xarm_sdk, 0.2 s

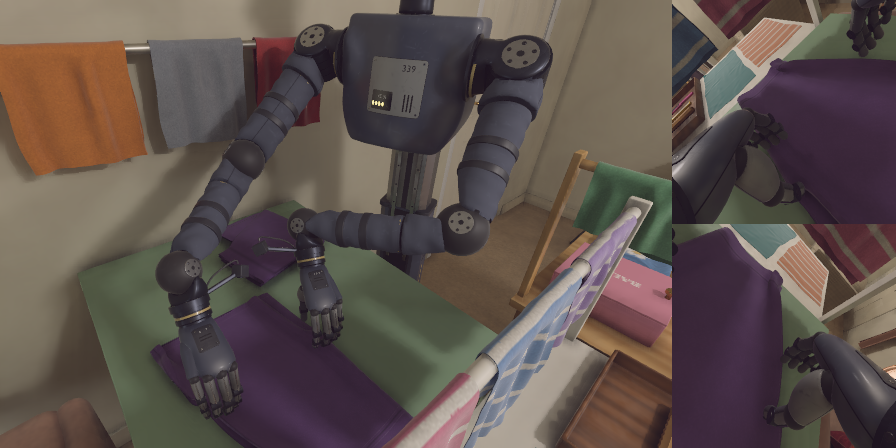R 643 -68 858, 7 -2 -100, 36 93 0, 61, tips 15 9 124, 21 85 125, 4 85 125, -12 86 121, -28 87 109. L 449 -7 857, 7 -5 -100, -55 -83 0, 61, tips 15 -8 124, 21 -85 125, 4 -85 125, -12 -85 122, -27 -87 109. Base. Camera 878 284 1441, -74 -41 -53, -50 87 3
right.set_servo_cartesian([643.3, -68.1, 857.9, 179.9, 4.0, 158.9])
right.set_gripper_position(543)
right.move_thumb(15.2, 8.9, 124.4)
right.move_index(20.8, 85.2, 125.4)
right.move_middle(4.1, 85.3, 125.4)
right.move_ring(-12.4, 85.9, 121.5)
right.move_little(-27.6, 87.2, 108.9)
left.set_servo_cartesian([449.4, -6.8, 857.4, -180.0, -5.0, -33.7])
left.set_gripper_position(543)
left.move_thumb(15.0, -8.4, 124.2)
left.move_index(21.1, -84.6, 125.2)
left.move_middle(4.0, -85.0, 125.5)
left.move_ring(-12.3, -85.2, 121.9)
left.move_little(-27.2, -87.5, 109.1)
base.move(0.0, 0.0, 0.0)

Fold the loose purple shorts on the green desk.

right.set_servo_cartesian([643.4, -68.2, 846.2, 179.9, 4.0, 158.9])
right.set_gripper_position(541)
right.move_thumb(15.1, 9.3, 124.4)
right.move_index(20.8, 85.0, 125.4)
right.move_ring(-12.5, 86.1, 121.5)
right.move_little(-27.6, 87.8, 108.9)
left.set_servo_cartesian([452.3, -7.6, 846.3, -179.9, -4.8, -33.7])
left.set_gripper_position(540)
left.move_thumb(14.9, -8.7, 124.2)
left.move_index(21.1, -84.4, 125.2)
left.move_middle(4.0, -84.5, 125.5)
left.move_ring(-12.3, -85.0, 121.9)
left.move_little(-27.2, -87.9, 109.1)
